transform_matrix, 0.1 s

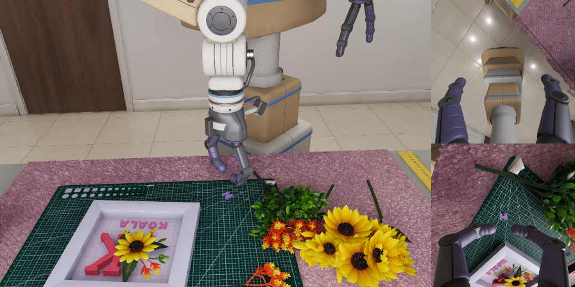R 266 -442 799, 0 0 -100, 98 -22 0, 23, tips 0 -19 130, 0 20 131. L 284 -12 963, 0 0 -100, 0 -100 0, 126, tips 0 75 146, 0 -74 147. Camera 649 -847 1198, -62 61 -50, 71 70 -3
right matrix: 0.219 0.976 -0.001 0.266 0.976 -0.219 0.002 -0.442 0.002 -0.001 -1.000 0.799; gripper: 0.023; thumb: 0.000 -0.019 0.130; index: 0.000 0.020 0.131
left matrix: 1.000 0.000 -0.001 0.284 0.000 -1.000 0.003 -0.012 -0.001 -0.003 -1.000 0.963; gripper: 0.126; thumb: 0.000 0.075 0.146; index: 0.000 -0.074 0.147

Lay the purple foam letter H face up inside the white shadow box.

right matrix: 0.219 0.976 -0.001 0.266 0.976 -0.219 0.004 -0.442 0.003 -0.002 -1.000 0.792; thumb: 0.000 -0.020 0.130
left matrix: 1.000 0.000 -0.002 0.284 0.000 -1.000 0.002 -0.012 -0.002 -0.002 -1.000 0.963
